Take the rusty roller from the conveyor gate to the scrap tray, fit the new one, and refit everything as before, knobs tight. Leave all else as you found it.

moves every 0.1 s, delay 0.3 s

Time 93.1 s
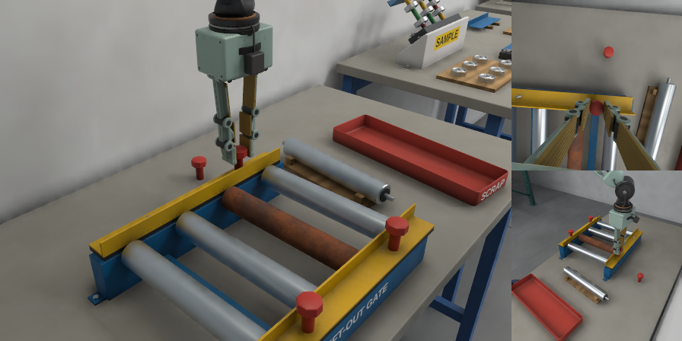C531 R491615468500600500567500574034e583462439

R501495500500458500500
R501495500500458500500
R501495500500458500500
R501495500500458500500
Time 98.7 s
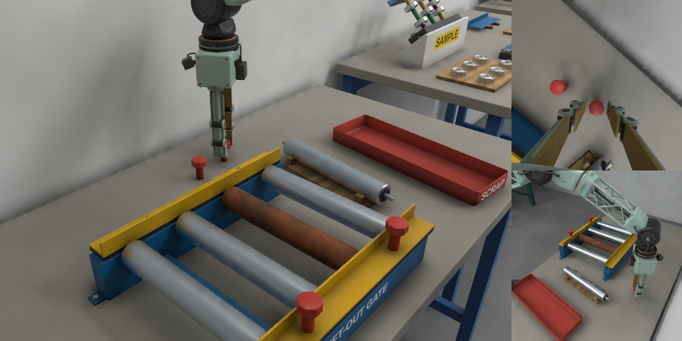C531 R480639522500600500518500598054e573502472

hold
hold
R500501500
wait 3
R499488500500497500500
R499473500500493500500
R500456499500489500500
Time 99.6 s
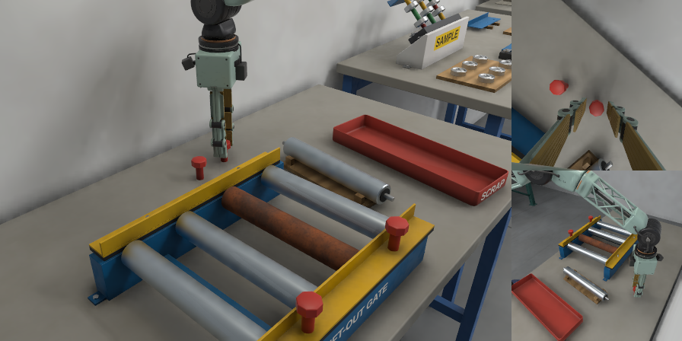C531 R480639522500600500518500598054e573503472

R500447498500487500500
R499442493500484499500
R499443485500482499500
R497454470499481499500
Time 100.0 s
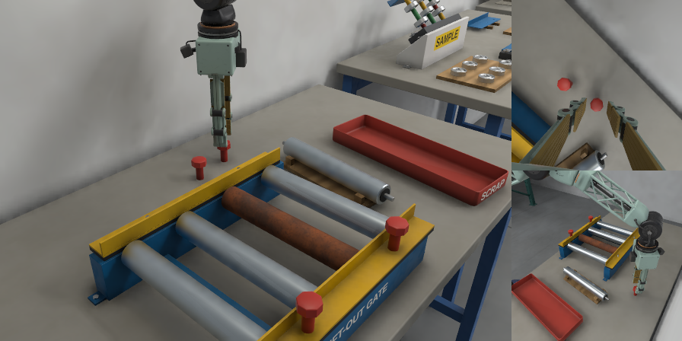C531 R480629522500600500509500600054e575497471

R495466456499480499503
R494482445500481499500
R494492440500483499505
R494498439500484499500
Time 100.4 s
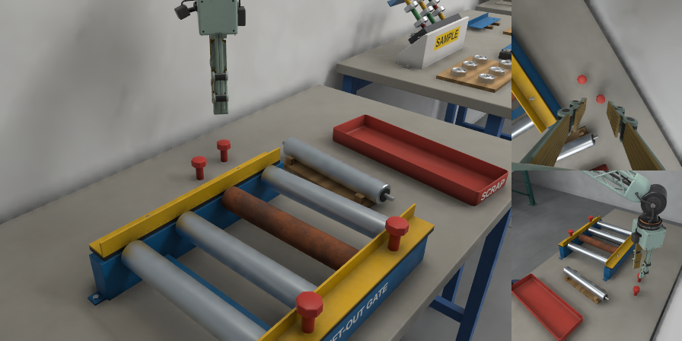C531 R479606515499600500484500599054e579483465

R494499440499485499500
R494500440499485499500
R494499440499485499500
R494500439499485499500
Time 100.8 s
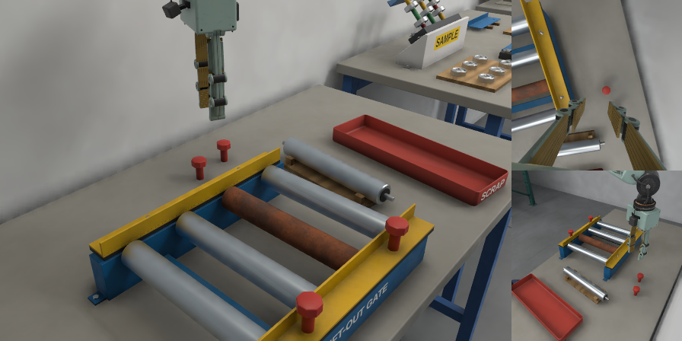C531 R476601491499600501458499591059e579473451

R494502441499485500503
R495513447498487500500
R496527456498489500500
R497543474498493500500
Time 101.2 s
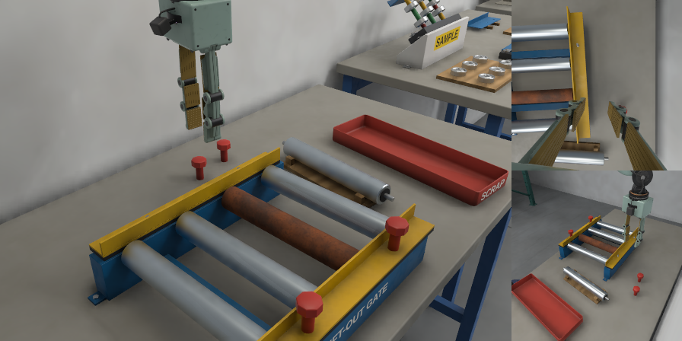C531 R474601465500600501439499579059e578468436

R499550490
R500543500499500500500
R500530501
R500514500
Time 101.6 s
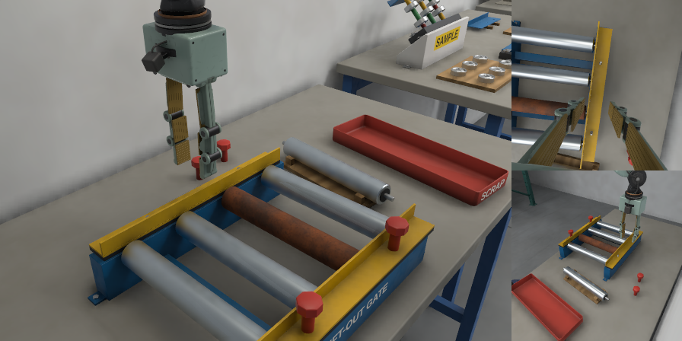C531 R472611447500600501427499568062e574471427

R500507500499500501460
R500502500500500501460
R500500500500500500460
R500500500500500500460
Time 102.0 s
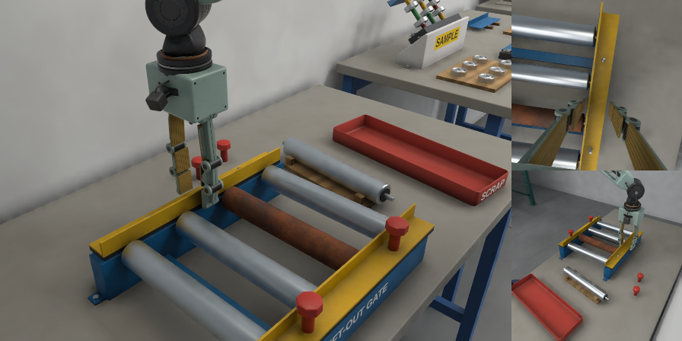C531 R472625447501600500427500568062e569478427

R500500500500500500460
R500500500500500500490
R500501500500500500490
R500500500500500500490
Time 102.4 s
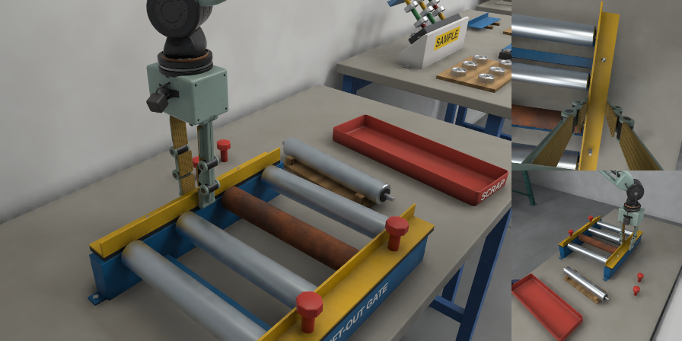C531 R472626447500600500427500568044e569478428

hold
hold
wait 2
R500491500
R500481500
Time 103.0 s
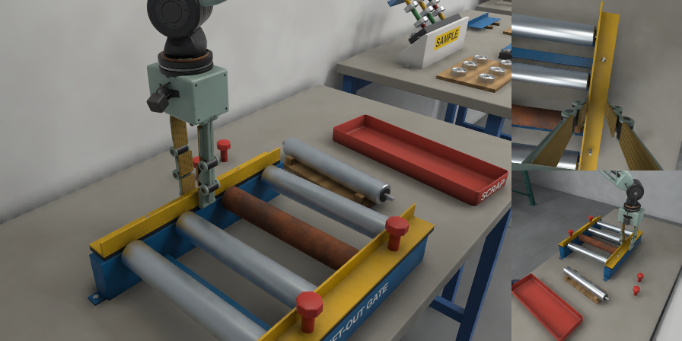C531 R472626447500600500427500568043e570478428

R500473501
R498472503
R492476509
R485482517
R474495529
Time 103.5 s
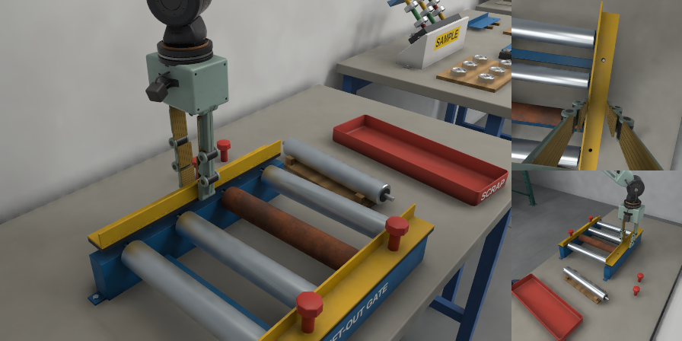C531 R472620447500600500427500568043e571474427

R468509537
R471531533
R481549522
R490559511
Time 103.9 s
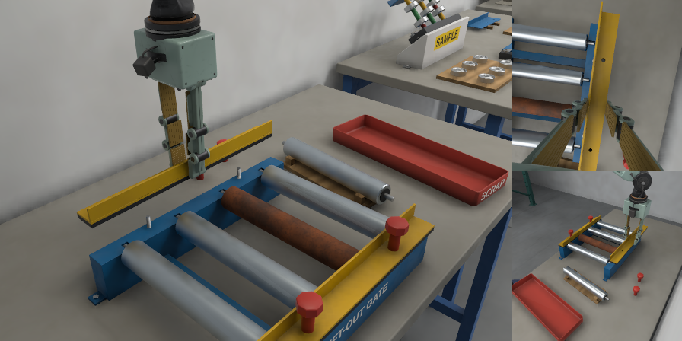C531 R466612454501600500427501568043e570479431

R496556504
R499544500
R501530499
R501514499
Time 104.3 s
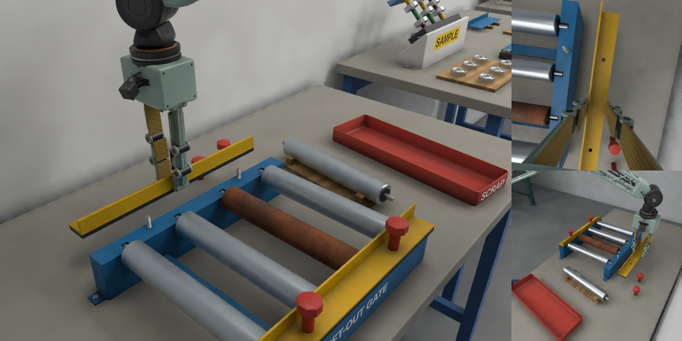C531 R457630464502600499427502568043e561500438

R501506500
R500501500
R500501500500500500518
hold
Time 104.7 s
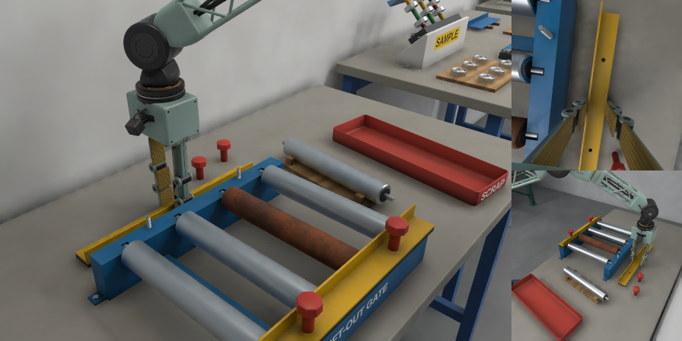C531 R457645464500600500427500568043e559507438

hold
hold
hold
hold
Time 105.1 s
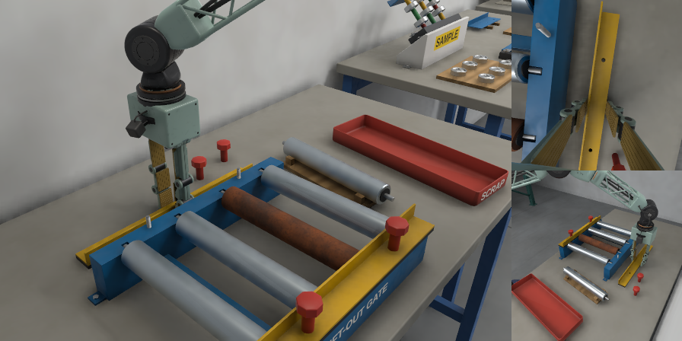C531 R457646464500600500427500568054e559507438

R500487500
R500472500
R501454499
R504447497500503500500
R517449489500513499500
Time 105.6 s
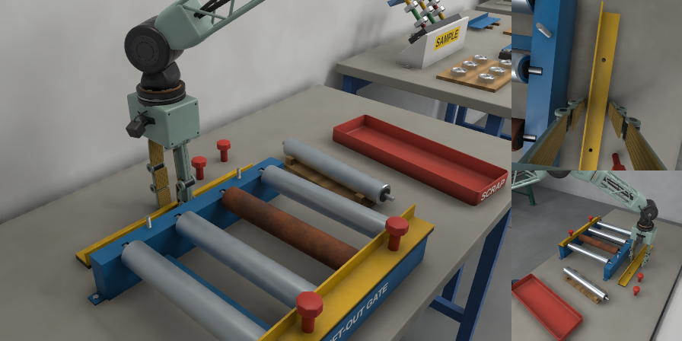C531 R457645464500600500427500568062e559506438

R531459480499524499503
R542477473499533499500
R549491469500538499500
R551499467500539498500
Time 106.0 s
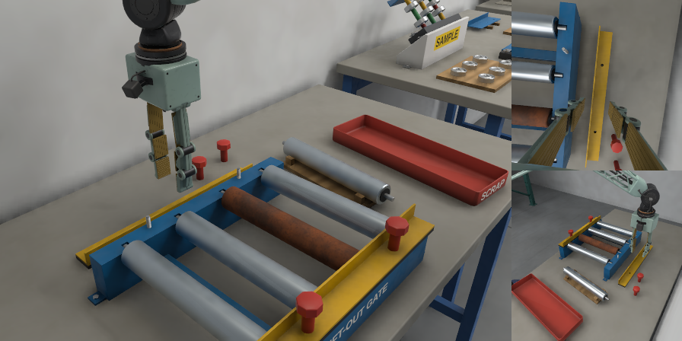C531 R460624462499600500432499574062e565491436

R551500466499539498500
R550499468499539498500
R551500468498539497503
R550501467498539497500
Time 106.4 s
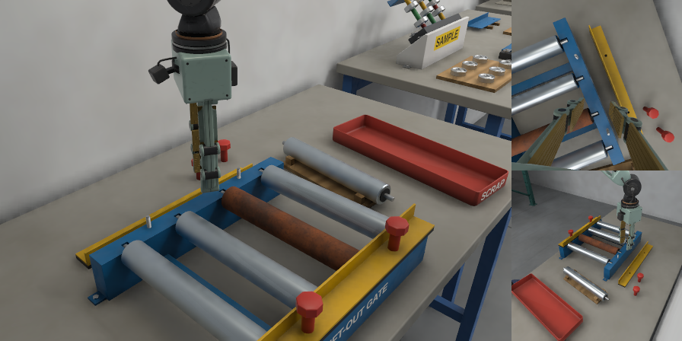C531 R479618450498600501478499598065e576467429

R549501468499539497500
R542509472499533497500
R532524479499525498500
R520534488499515498500
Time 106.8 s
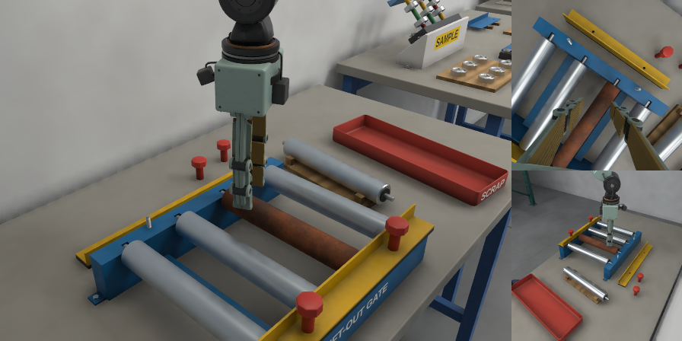C531 R500618436498600501535500594068e586452421

R509533495
R502522499499501498460
R500510500499500499460
R500501500499500500460
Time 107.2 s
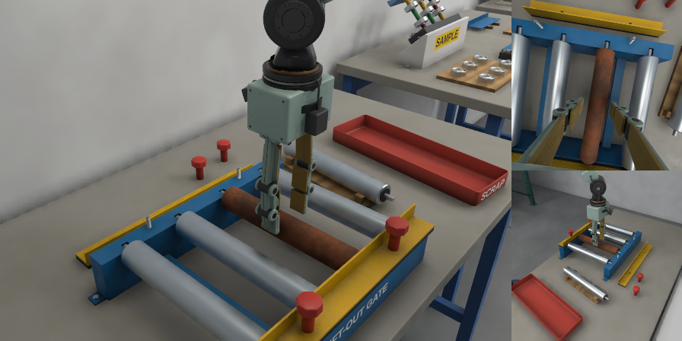C531 R514626427498600501568500574068e588449417

R500499500500500500460
R500500500500500500490
R500500500500500500490
R500500500500500500490
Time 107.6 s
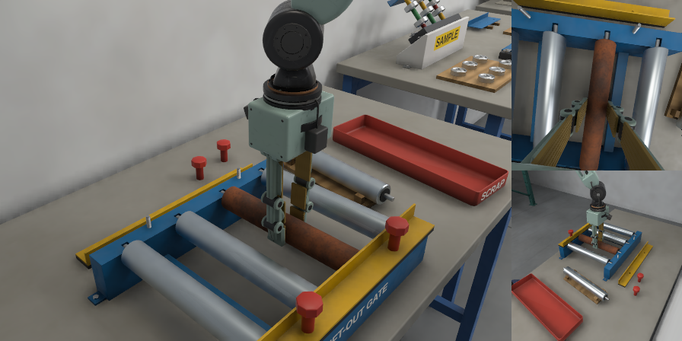C531 R515632427500600500568500573047e585453417

hold
hold
hold
hold
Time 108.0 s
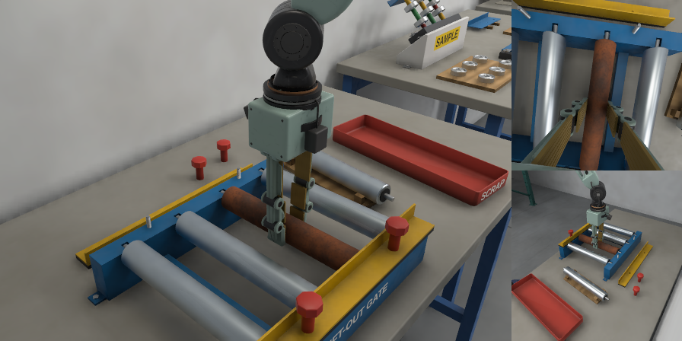C531 R514632427500600500568500573047e585453417

R500499500
R500496500501500501500
R500494500502500502500
R500492499502500502500
R500492499502499502500
R500491500503500502500
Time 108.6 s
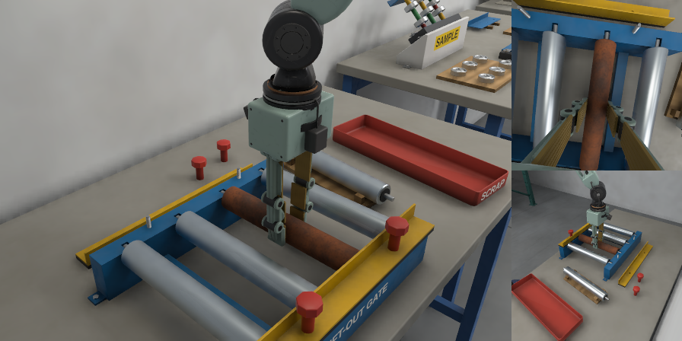C531 R515631427500600500568500573046e585453417

R501491500503500503500
R501489499502500502500
R501490500502500502500
R500491500502500501500
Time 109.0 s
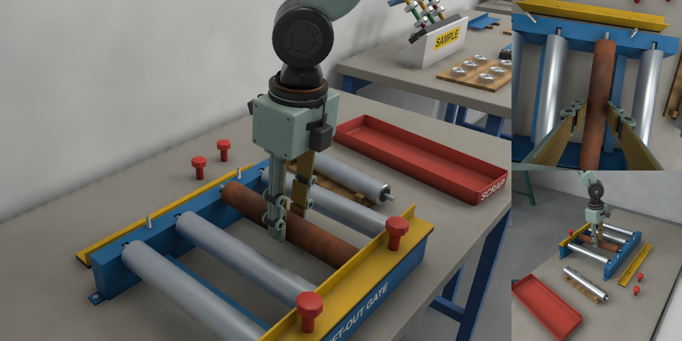C531 R514629427496600504568500573046e588450415

R499493501
R497495503500500499500
R496496504
R496496504
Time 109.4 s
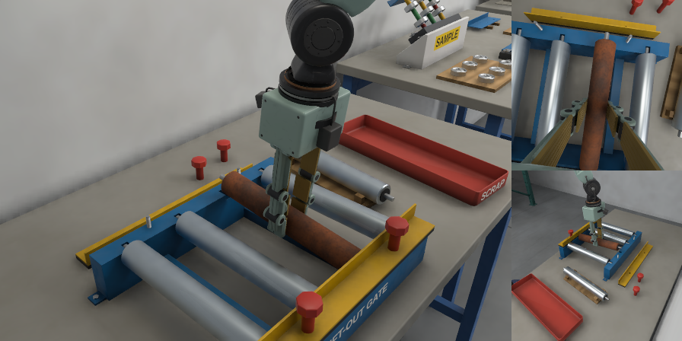C531 R515626427491599509568500573046e591446412

R496497504
R496497504
R496497504
R496496504
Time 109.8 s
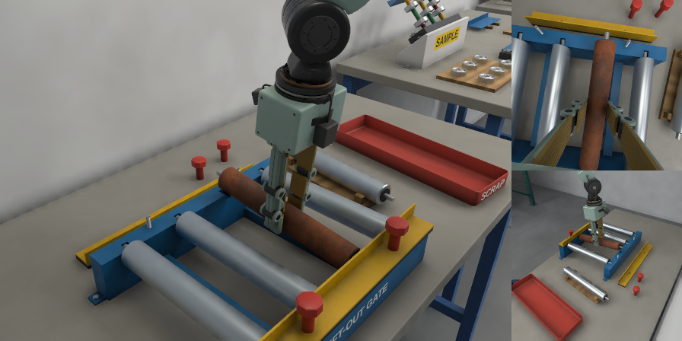C531 R513626428491599509568499573046e590447413

R496496504
R497496503
R498494502
R498493501
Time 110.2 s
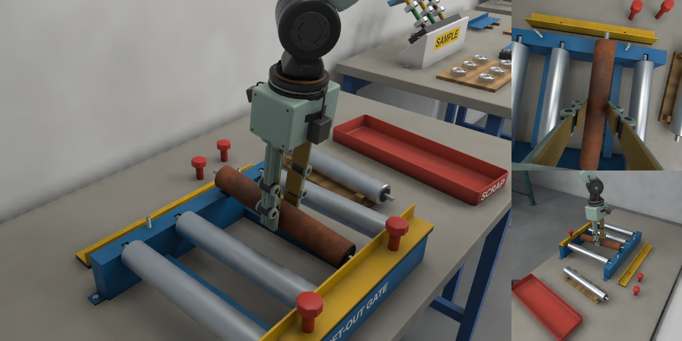C531 R511625430492599508568499573046e590448414

R499492501
R499493501
hold
hold
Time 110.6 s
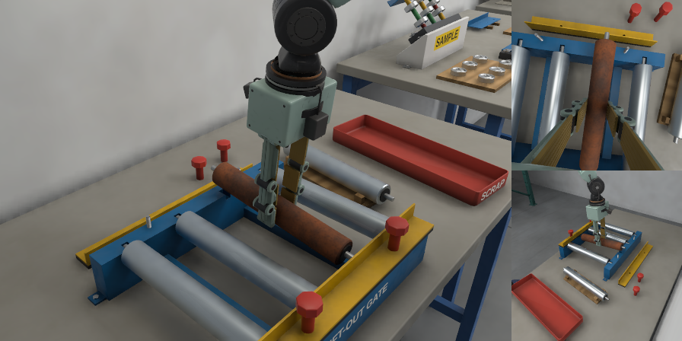C531 R510624431492599508568500573046e590447415

hold
R500485500
R500471500
R501453500
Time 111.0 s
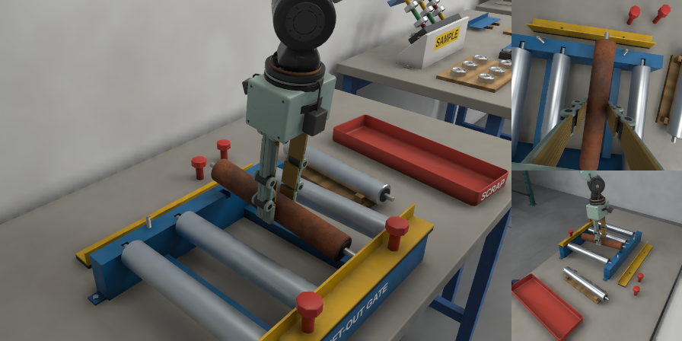C531 R510623431492599508568500573046e590447415

R503446503
R515449514
R527461527499501500500
R537480538498502499500
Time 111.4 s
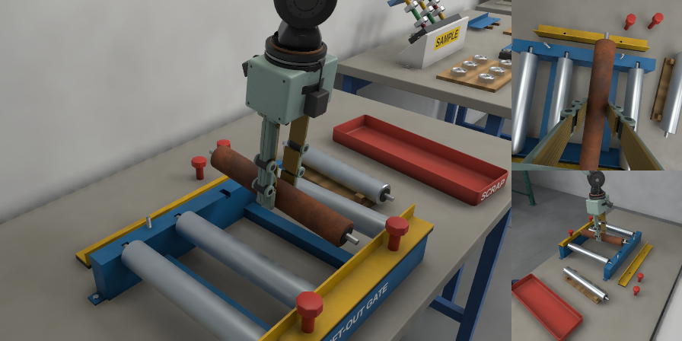C531 R510612431491599508568500573046e596441414

R542491543498502498500
R543499544499502498500
R545499544500502497500
R544498544500502497500
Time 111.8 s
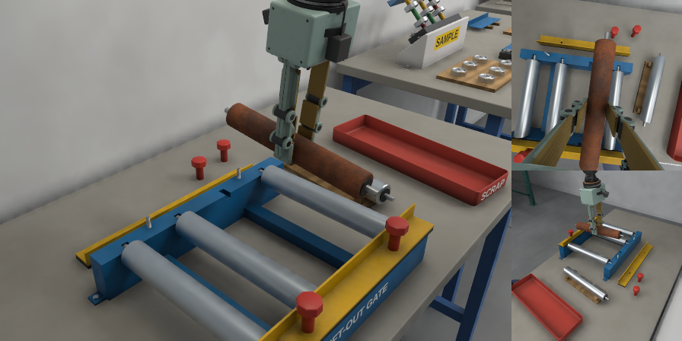C531 R520596441491599507569501572046e610430419

R545497544500502497500
R545498544500502497500
R544498544500503497500
R543498544
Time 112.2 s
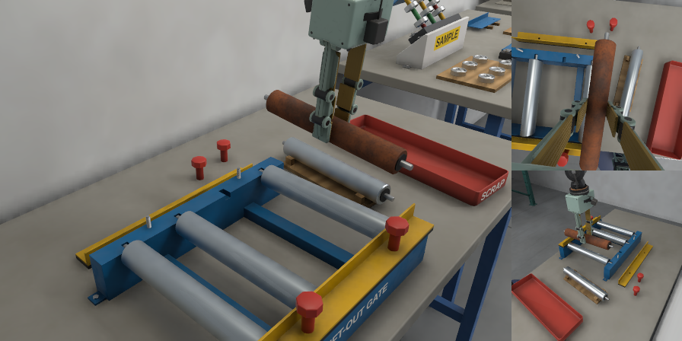C531 R538596459493600505571502571047e620425430

R544499543500502497500
R544498543500502497500
R544498544500502497500
R544498544500502498500
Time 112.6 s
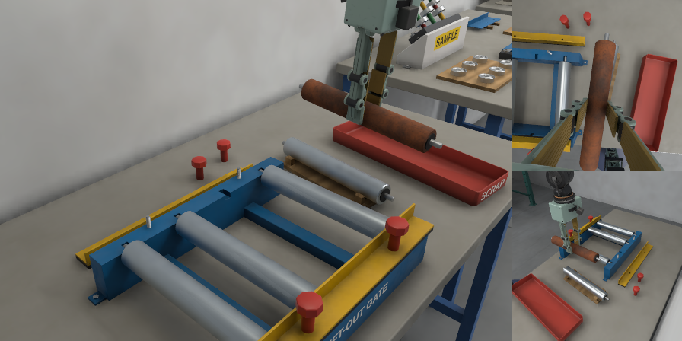C531 R557596478495600503573502569047e629422441

R544499544500502498500
R544499544500502497500
R543504543500502497500
R538518539501502497500
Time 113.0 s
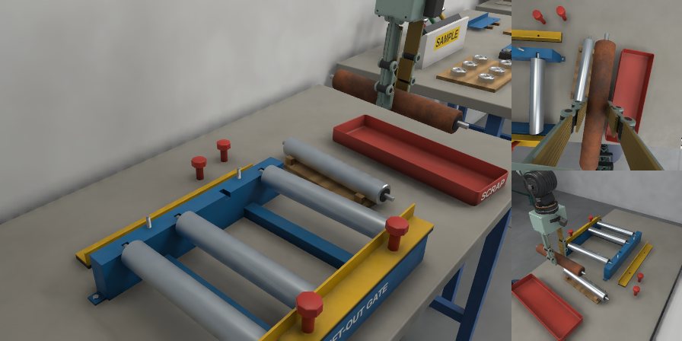C531 R576596496497600501574502567047e639420451

R531533532501502498500
R519546519
R509550508
R502542501502500498500
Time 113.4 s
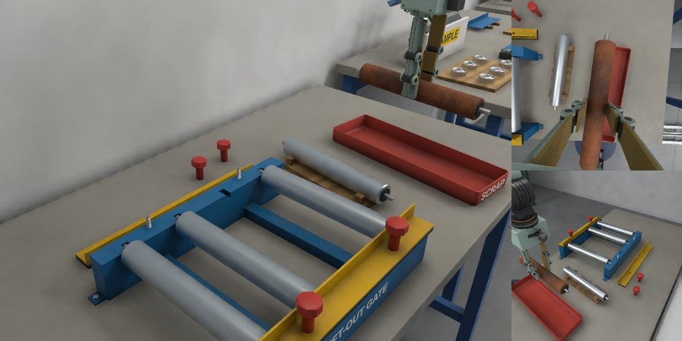C531 R593600514498600499576502565047e646422463

R500528499
R499512499
R499503500
hold
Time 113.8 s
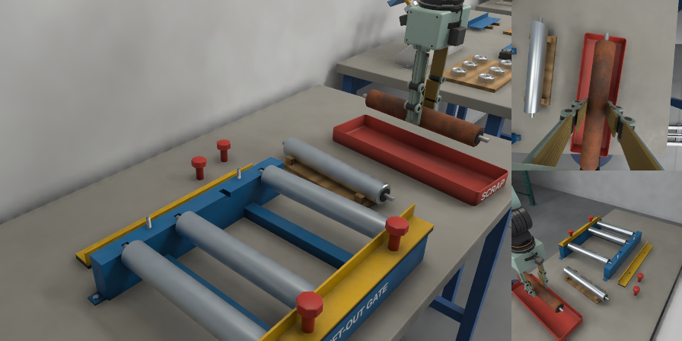C531 R599620519500600500577500564047e639432476

hold
R500509499
R500520499
R500533499500501500500
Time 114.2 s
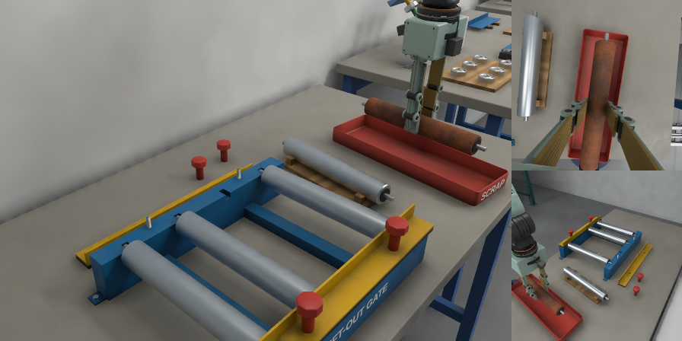C531 R599623519500600500577500564047e636435478

R501536499
R500531500
R501521500
R500510500
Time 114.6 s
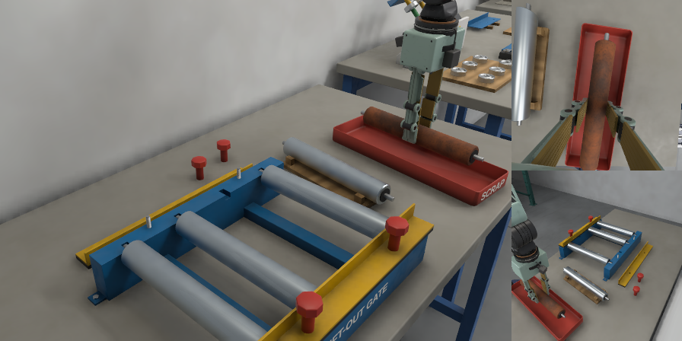C531 R599632519501600500577500564047e632440482

R500504500
hold
R500503499500500500517
hold
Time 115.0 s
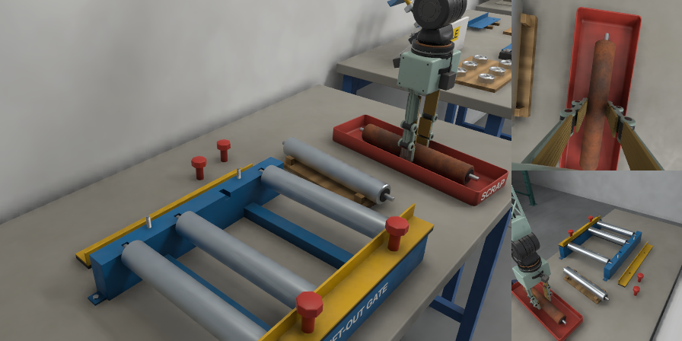C531 R599642519500600500577500564047e627447488

hold
R500502500
hold
hold
